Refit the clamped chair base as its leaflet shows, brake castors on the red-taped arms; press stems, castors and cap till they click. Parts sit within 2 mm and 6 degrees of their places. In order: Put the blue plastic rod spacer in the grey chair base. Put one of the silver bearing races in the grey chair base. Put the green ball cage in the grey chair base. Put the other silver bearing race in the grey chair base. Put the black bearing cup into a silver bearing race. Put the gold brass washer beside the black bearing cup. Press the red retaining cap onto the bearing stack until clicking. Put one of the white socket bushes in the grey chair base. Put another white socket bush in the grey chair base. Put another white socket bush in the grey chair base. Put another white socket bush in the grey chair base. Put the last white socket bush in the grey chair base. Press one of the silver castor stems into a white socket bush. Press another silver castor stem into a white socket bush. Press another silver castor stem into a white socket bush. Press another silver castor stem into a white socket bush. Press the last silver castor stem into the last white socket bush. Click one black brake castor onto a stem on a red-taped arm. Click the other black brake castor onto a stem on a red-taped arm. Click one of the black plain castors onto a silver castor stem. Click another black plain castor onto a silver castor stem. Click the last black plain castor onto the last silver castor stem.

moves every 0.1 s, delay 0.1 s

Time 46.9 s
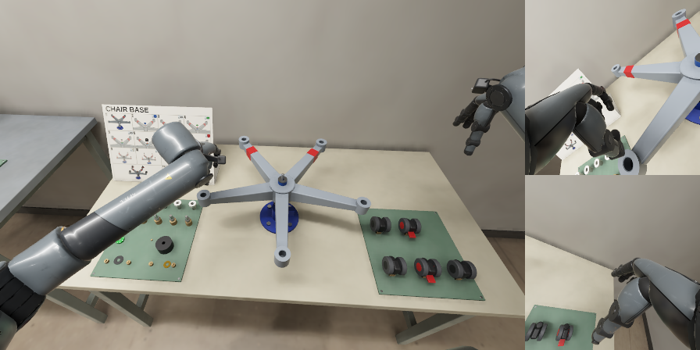C546 R622584366500600500542500591096t517487622i529606623m506607625r482607621e620575262 L454622369499600501497501400022t518480608i526427609m506457575r487460567e401590273 E490546

L447506491500489500500e477500476
L447505489500489500500
L447505487499489500500
L447505486499489500500
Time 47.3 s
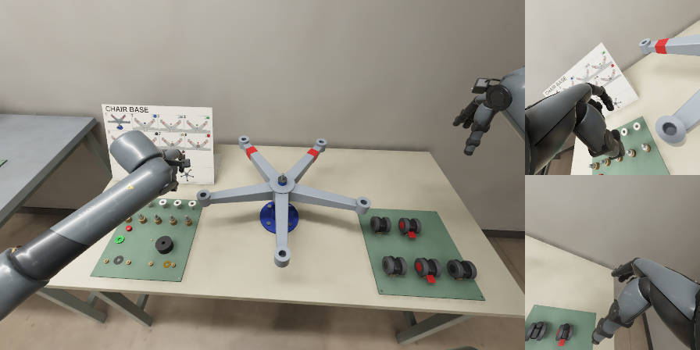C546 R622584366500600500542500591096t517487622i529606623m506607625r482607621e620575262 L431624365499600501514501401022t518480608i526427609m506457575r487460567e391590261 E490546

L448506484500489500500
L449506482500488500500
L449507481500488500500e484493472
L450511481500487500500
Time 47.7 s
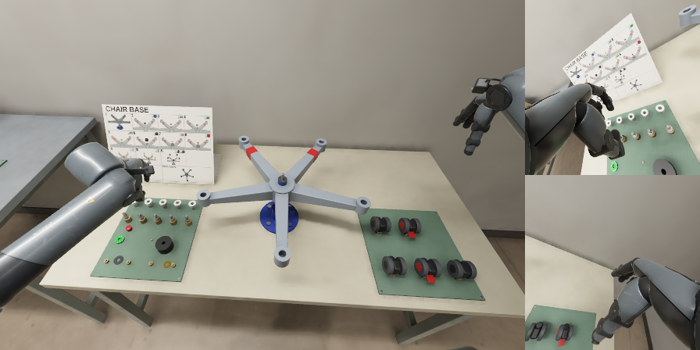C546 R622584366500600500542500591096t517487622i529606623m506607625r482607621e620575262 L408626357500600501531501405022t518480608i526427609m506457575r487460567e383588249 E490546

L452516482499486500500
L456524483499485500500
L461532485500484500500
L467540487500485501500
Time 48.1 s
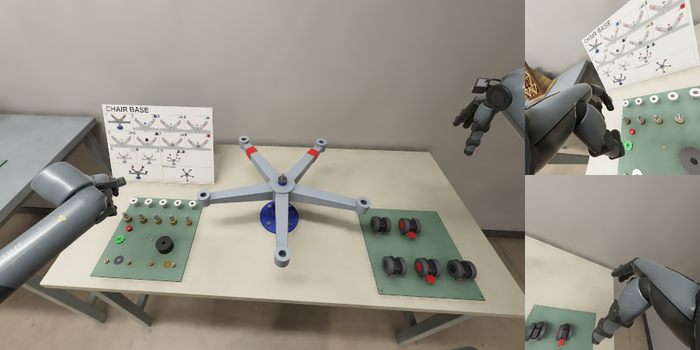C546 R622584366500600500542500591096t517487622i529606623m506607625r482607621e620575262 L389636350500600500552500414022t518480608i526427609m506457575r487460567e382589240 E490546

L474545490500487501500
L482550492500488500500e511516498
L488550495500489500500e513517502
L494544497500491500500e514517505
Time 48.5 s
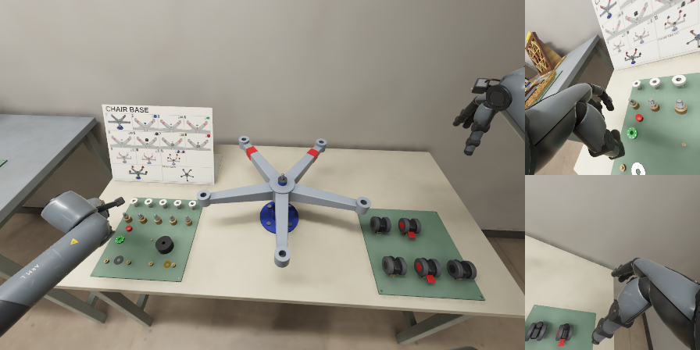C546 R622584366500600500542500591096t517487622i529606623m506607625r482607621e620575262 L380657346500600500567500426022t518480608i526427609m506457575r487460567e386596238 E490546

L498535499500493500500
L500525500501496501500
L501516500501498501500
L500508499
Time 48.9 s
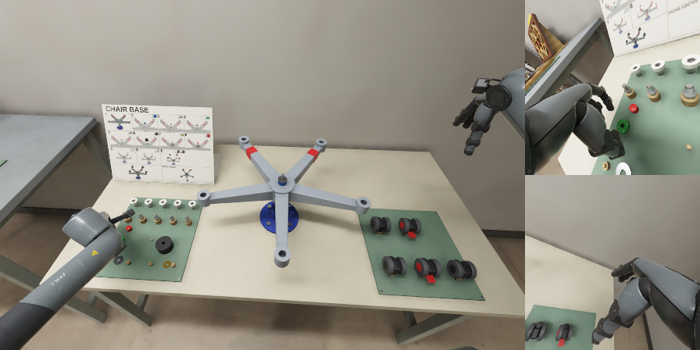C546 R622584366500600500542500591096t517487622i529606623m506607625r482607621e620575262 L379669346500600500572500431022t518480608i526427609m506457575r487460567e391601240 E490546

L500502500500500500500
hold
hold
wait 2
L500504500
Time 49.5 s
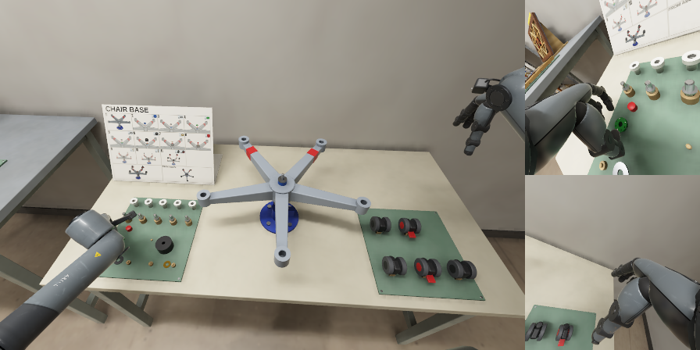C546 R622584366500600500542500591096t517487622i529606623m506607625r482607621e620575262 L379670346500600500572500431022t518480608i526427609m506457575r487460567e391601240 E490546

L500509501
L500513501
L500514500
L500512500
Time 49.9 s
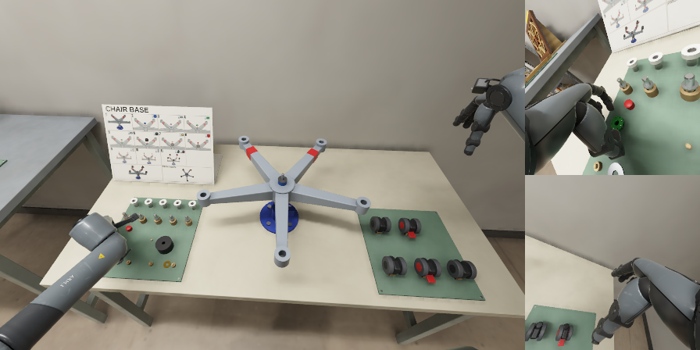C546 R622584366500600500542500591096t517487622i529606623m506607625r482607621e620575262 L379675346500600500572500431022t518480608i526427609m506457575r487460567e393603241 E490546

L500508500
L500503500
hold
hold
Lt499500500
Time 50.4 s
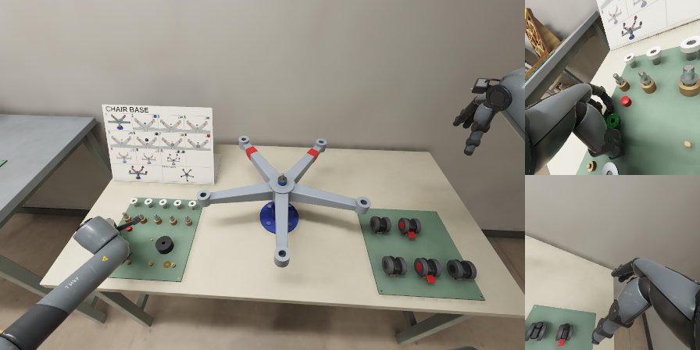C546 R622584366500600500542500591096t517487622i529606623m506607625r482607621e620575262 L379677346500600500572500431021t517480607i526428609m506457575r487460567e394603242 E490546

Lt500497500i500502500
Lt500495500i500505500
hold
Li500505500
Li500505500
Lt500498500
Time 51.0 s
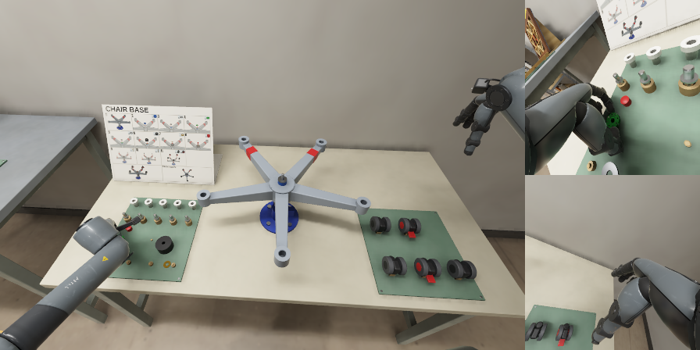C546 R622584366500600500542500591096t517487622i529606623m506607625r482607621e620575262 L379677346500600500572500431014t518476607i526434609m506457575r487460567e394603242 E490546

Lt500498500i500505500
Lt500501500i500501500
Lt500499499i500502499m500500499r500500498
Lt500497499i500503498m500500497r500500497
